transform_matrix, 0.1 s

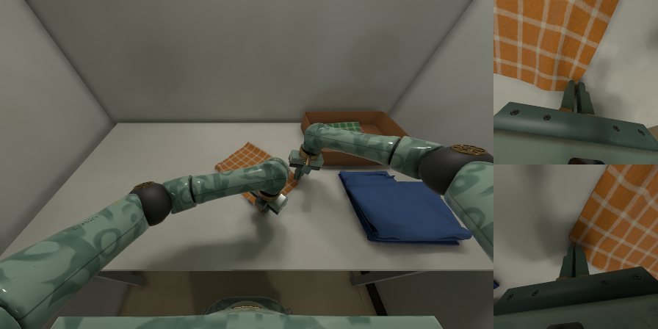R 559 -208 14, -1 8 -100, 12 99 7, 3. L 418 -66 16, 6 0 -100, -68 -74 -4, 7. Base. Head 0 49. Camera 150 0 552, 66 0 -75, 0 -100 0
right matrix: -0.993 0.117 -0.014 0.559 0.116 0.990 0.076 -0.208 0.022 0.073 -0.997 0.014; gripper: 0.003
left matrix: 0.735 -0.676 0.062 0.418 -0.677 -0.736 -0.001 -0.066 0.046 -0.041 -0.998 0.016; gripper: 0.007
base: 0.000 0.000 0.000
head: -0.001 0.850

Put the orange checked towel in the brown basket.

right matrix: -0.993 0.118 -0.013 0.560 0.116 0.991 0.072 -0.209 0.021 0.070 -0.997 0.013; gripper: 0.005
left matrix: 0.739 -0.672 0.055 0.417 -0.673 -0.739 0.007 -0.065 0.036 -0.042 -0.998 0.015
